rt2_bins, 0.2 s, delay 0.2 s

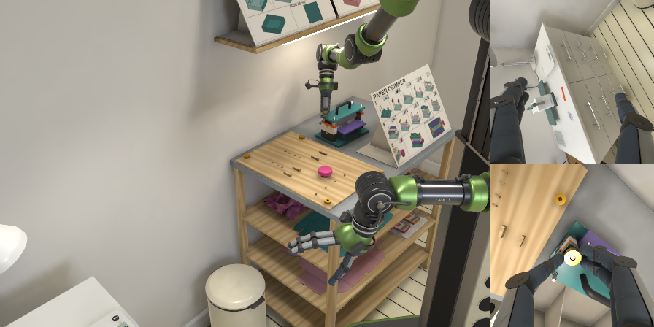R 154 -741 135, -1 -5 -100, -26 -97 5, 23, tips 0 -21 144, 12 19 146, -12 19 146. L 416 191 198, 76 -7 -65, -64 6 -76, 126, tips 0 75 145, 12 -74 147, -12 -74 147. Base. Camera 621 999 996, -6 -85 -52, -99 10 -6

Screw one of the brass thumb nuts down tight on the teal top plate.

0 128 128 128 128 127 200 202 128 127 128 128 129 129 128 128 128 128 128 128 128 128 128 0 128 128 128 128 128 128 128 128 128 128 128 128
